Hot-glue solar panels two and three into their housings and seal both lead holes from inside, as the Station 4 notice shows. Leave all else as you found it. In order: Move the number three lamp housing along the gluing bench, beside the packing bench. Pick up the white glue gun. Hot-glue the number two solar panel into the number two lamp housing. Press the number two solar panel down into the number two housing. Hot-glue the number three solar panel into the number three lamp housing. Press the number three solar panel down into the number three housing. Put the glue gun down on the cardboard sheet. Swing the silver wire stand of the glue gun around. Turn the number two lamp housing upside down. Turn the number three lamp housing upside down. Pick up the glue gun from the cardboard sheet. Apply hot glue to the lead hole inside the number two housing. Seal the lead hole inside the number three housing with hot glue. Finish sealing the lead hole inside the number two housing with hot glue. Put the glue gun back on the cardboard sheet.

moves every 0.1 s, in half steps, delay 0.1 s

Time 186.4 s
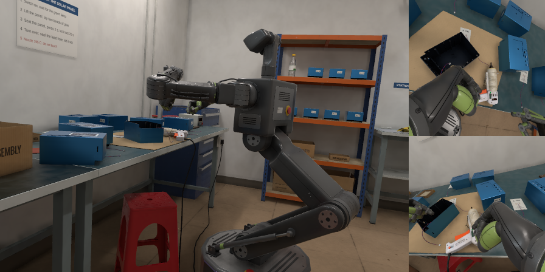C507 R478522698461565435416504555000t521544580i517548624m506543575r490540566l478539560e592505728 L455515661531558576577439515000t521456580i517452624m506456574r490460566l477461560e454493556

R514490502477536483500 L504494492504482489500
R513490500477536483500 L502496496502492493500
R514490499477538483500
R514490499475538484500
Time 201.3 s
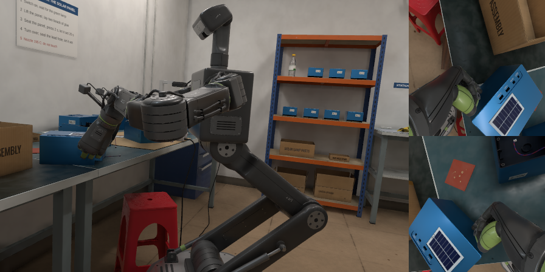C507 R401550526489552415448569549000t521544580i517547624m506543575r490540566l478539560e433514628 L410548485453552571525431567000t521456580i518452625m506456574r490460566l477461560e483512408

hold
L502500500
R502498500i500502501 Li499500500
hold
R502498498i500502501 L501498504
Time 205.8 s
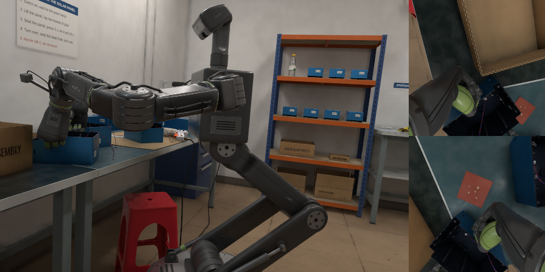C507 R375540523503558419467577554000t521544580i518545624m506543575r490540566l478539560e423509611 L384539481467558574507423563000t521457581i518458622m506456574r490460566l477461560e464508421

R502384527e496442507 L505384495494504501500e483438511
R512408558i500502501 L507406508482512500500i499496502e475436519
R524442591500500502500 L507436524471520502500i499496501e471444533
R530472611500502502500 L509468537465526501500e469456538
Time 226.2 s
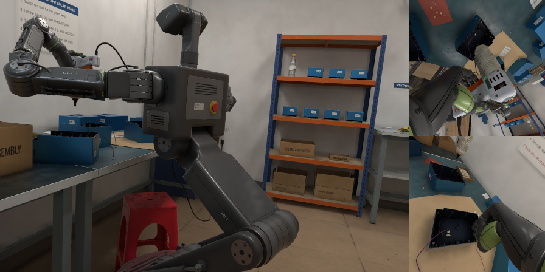C507 R432513649487599497403487480000t521544580i518548624m506543575r490540566l478539560e527503655 L375476567558500581495400504051t515486624i521420626m504420625r487420622l473421609e369495473

hold
hold
hold
hold
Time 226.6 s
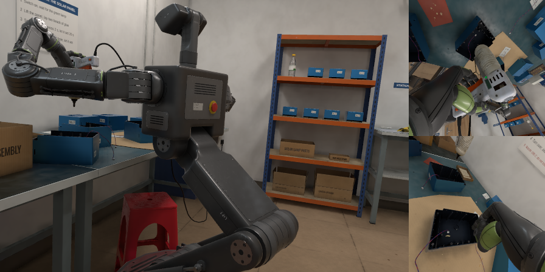C507 R431513649487599497403487480000t521544580i518548624m506543575r490540566l478539560e527503655 L374476567558500581494400504051t515486624i521420626m504420625r487420622l473421609e369495473

hold
hold
hold
Re500500500 Le502490493
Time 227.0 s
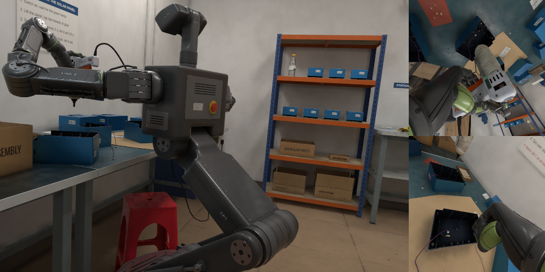C507 R431513649487599497403487480000t521544580i518548624m506543575r490540566l478539560e527503655 L374476567558500581494400504051t515486624i521420626m504420625r487420622l473421609e369495473

Le505476484
Le507466477
Le509464475
Le508464481
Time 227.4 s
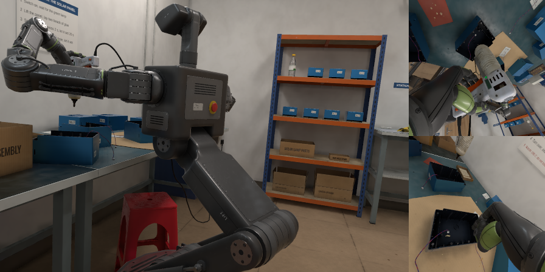C507 R431513649487599497403487480000t521544580i518548624m506543575r490540566l478539560e527503655 L374476567558500581494400504051t515486624i521420626m504420625r487420622l473421609e370491470

L500498497e509464483
Le509466485
Le511468484
Le510468487
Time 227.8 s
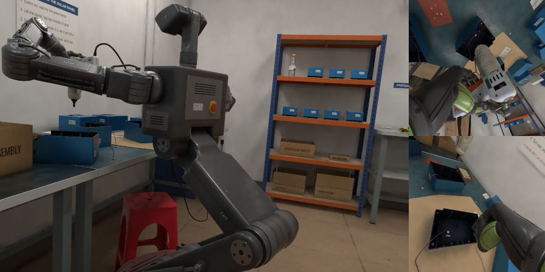C507 R432513649487599497403487480000t521544580i518548624m506543575r490540566l478539560e527503655 L374476567558500581494400504051t515486624i521420626m504420625r487420622l473421609e372483466

Le511466489
L500496497498500501500e511466491
Le512466493
Le512468493
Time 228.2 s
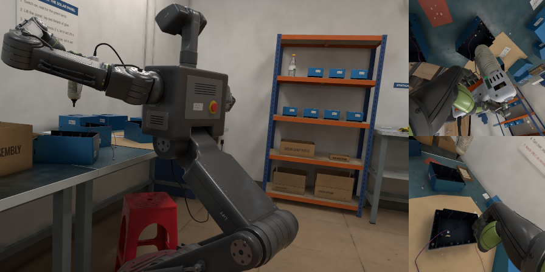C507 R431513649487599497403487480000t521544580i518548624m506543575r490540566l478539560e527503655 L374476567558500581494400504051t515486624i521420626m504420625r487420622l473421609e374476464

hold
L502496499
hold
hold
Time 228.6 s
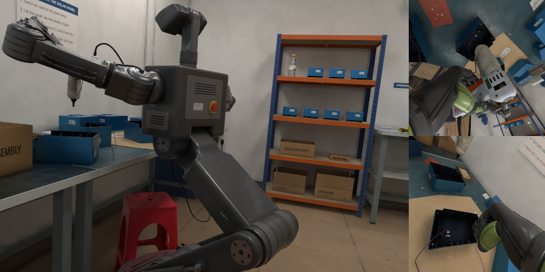C507 R432513649487599497403487480000t521544580i518548624m506543575r490540566l478539560e527503655 L374476567558500581494400504051t515486624i521420626m504420625r487420622l473421609e376472463

hold
R499498496 L502498499503500500500
R486502485 L502506503509502495500
R468506475 L502518509515506491500
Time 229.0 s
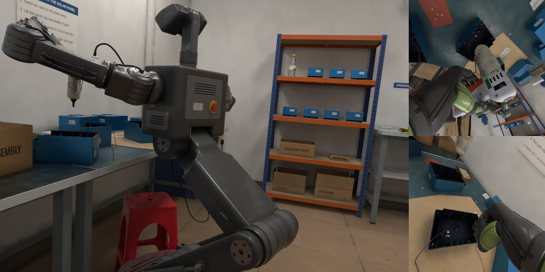C507 R431513649487599497403487480000t521544580i518548624m506543575r490540566l478539560e527503655 L374476567558500581495400504051t515486624i521420626m504420625r487420622l473421609e376472463

R443510456 L500542513520508487500e486554501
R423514441 L501562514522510486500e484570502
R414518432 L503570510517508489500e487570503
R412518429 L502564503511504494500
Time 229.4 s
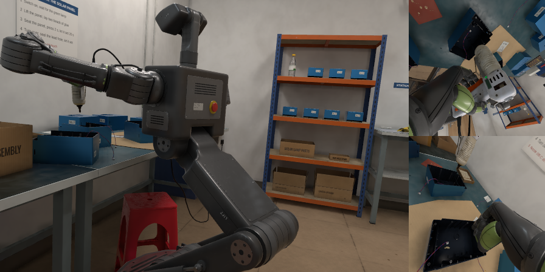C507 R420516641487599497403487480000t521544580i518548624m506543575r490540566l478539560e516505656 L374484570562485577486401492051t515486624i521420626m504420625r487420622l473421609e373482463

R413516431 L504558499
R415518430 L504556499
R416518431500502500500 L504558499
R420516436 L502558499
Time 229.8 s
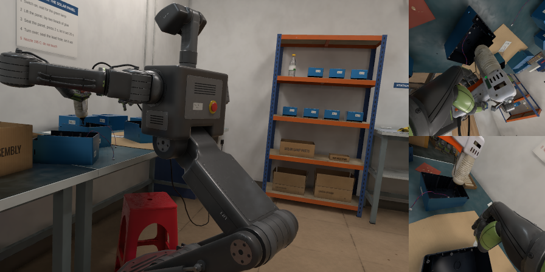C507 R400520626488599497403487479000t521544580i518548624m506543575r490540566l478539560e495507653 L374497571563479575483402487051t515486624i521420626m504420625r487420622l473421609e373491462

R436512451 L502550499
R459508466 L503538498
R482502484 L504518499
R496498495 L504504502
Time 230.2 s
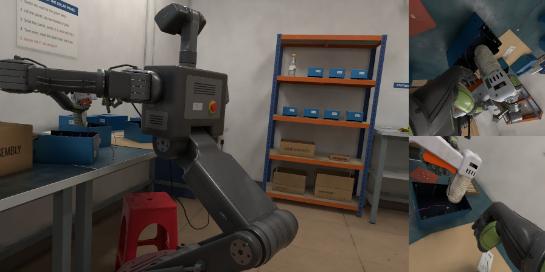C507 R386524615488599497403488480000t521544580i518548624m506543575r490540566l478539560e480507648 L374509570563479575483402487051t515486624i521420626m504420625r487420622l473421609e373495461

L504496502
hold
hold
hold
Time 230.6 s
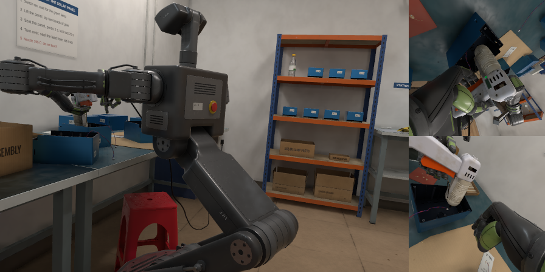C507 R385524614488599497403487480000t521544580i518548624m506543575r490540566l478539560e480508647 L374510570563480575483402488051t515486624i521420626m504420625r487420622l473421609e373495461

hold
hold
R504498502 L504494502
R505498504
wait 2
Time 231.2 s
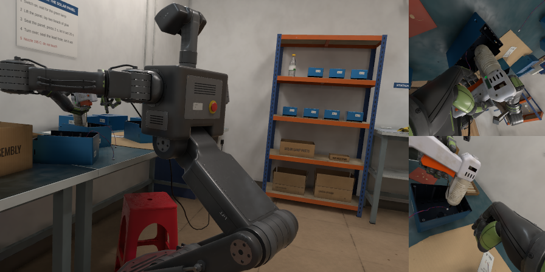C507 R385524615488599497403487480000t521544580i518548624m506543575r490540566l478539560e480508647 L374510570563480575483402488051t515486624i521420626m504420625r487420622l473421609e373495462

hold
L502504496
L502512493
L502516493
L502514493
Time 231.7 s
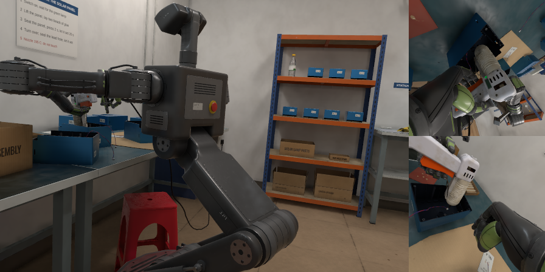C507 R386524615488599497403487480000t521544580i518548624m506543575r490540566l478539560e480508648 L374511570563480575483402488051t515486624i521420626m504420625r487420622l473421609e373496461

L502510493
L502504496
L503500498
hold
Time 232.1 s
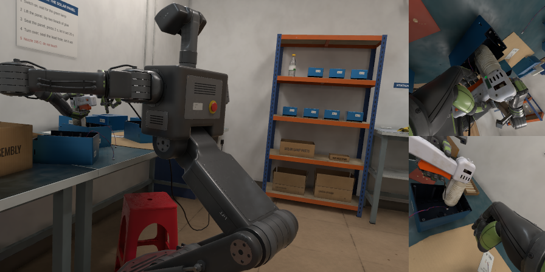C507 R385524615488599497403487480000t521544580i518548624m506543575r490540566l478539560e480508648 L374514569563479575483402487051t515486624i521420626m504420625r487420622l473421609e373497460

hold
hold
L508494497t501482497i500511498m501508498r500503500
L511490494t502468493i499519497m501512497r500505499l500501500
L514488492t504457487i499525495m501515496r500507499l500502500
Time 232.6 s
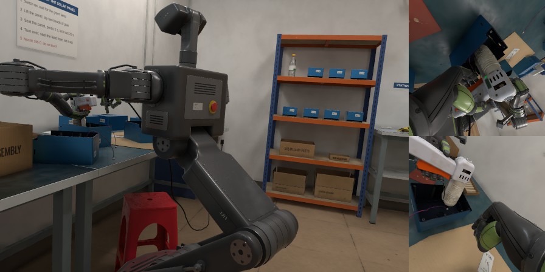C507 R385524615488599497403487480000t521544580i518548624m506543575r490540566l478539560e480508648 L375514568562480575483402488050t515485624i521420625m504420625r487421622l473421609e374497459

L514490492i499526495m500515496r500507499
Lt503461486i500529493m500517495r500506500l500502500
Li500530493r500505500l500502500
Lr500505500
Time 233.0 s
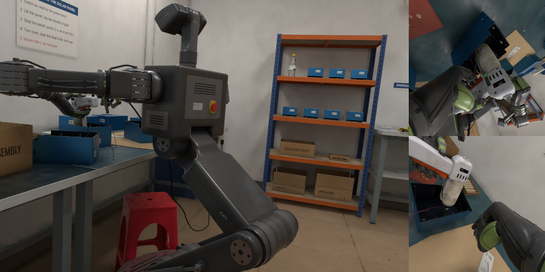C507 R386524615488599497403487480000t521544580i518548624m506543575r490540566l478539560e480508648 L376513567563480575483402488042t516478624i521419625m504423625r487426621l473423609e374496457

Lt502464487i499530493r500505499l500502500
hold
hold
Lt500470490i501523496m501511497r500503500l500501500
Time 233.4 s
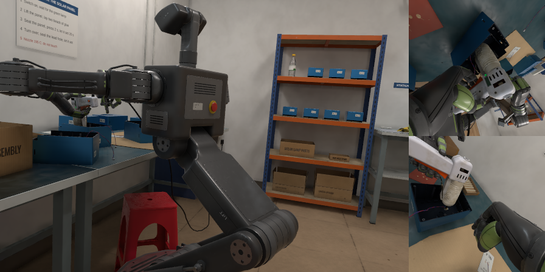C507 R385524615488599497403487480000t521544580i518548624m506543575r490540566l478539560e480508648 L376513567563480575483402488041t516479624i520420625m504424625r487428621l473425609e374496458

L500496503t499479494i501518497m501508498r500502500
Lt498485496i501515498m501507498r500501500
L500498503t498488497i500513498m500506498
L500498503t498488498i500511499m500506499r500502500
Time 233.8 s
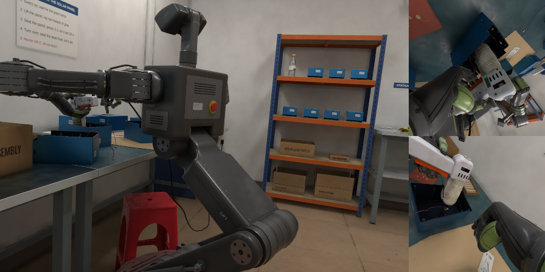C507 R385524615488599497403487480000t521544580i518548624m506543575r490540566l478539560e480508648 L376513567563480575483402488046t516483624i521421625m504423625r487426622l473426609e374496458

L500498503t498488498i500509499r500502500
L500498503t498488499m500506499
L500498503t498489499i500508500m500506499
L500498503i500507500m500505499r501503499
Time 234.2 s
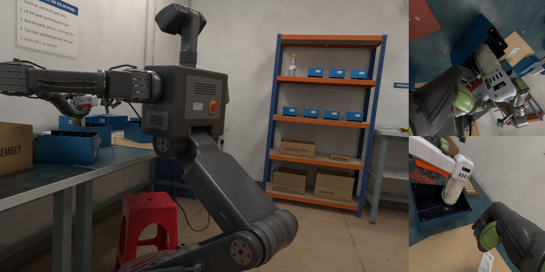C507 R385524615488599497403487480000t521544580i518548624m506543575r490540566l478539560e480508648 L375514568563480575483402488049t515486625i521421625m504422625r487424622l473426609e374497459

L500496503t498489499
Lr501503499
Lt499489499r500502499
L503496500
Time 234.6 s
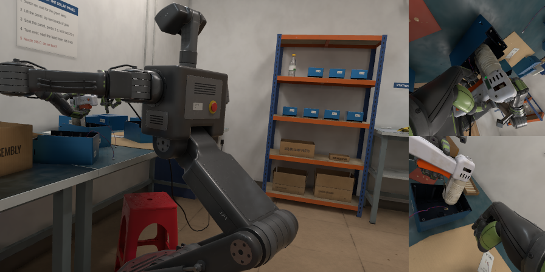C507 R385524615488599497403487480000t521544580i518548624m506543575r490540566l478539560e480508648 L375514568563480575483402488050t515486625i521421626m504422626r487423622l473426609e374497459

Lt499490499r500502500
Li500506499r500501500
hold
hold
